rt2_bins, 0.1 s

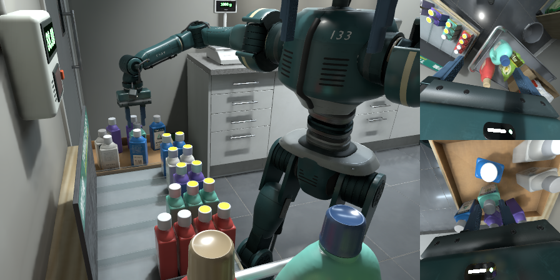R 310 -552 96, 0 0 -100, 96 -29 0, 39. L 438 199 479, 0 0 -100, 0 100 0, 110. Base. Camera 834 409 529, -61 -67 -42, -74 67 1

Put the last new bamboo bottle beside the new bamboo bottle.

0 128 128 127 128 128 128 165 128 128 128 128 128 128 0 128 128 128
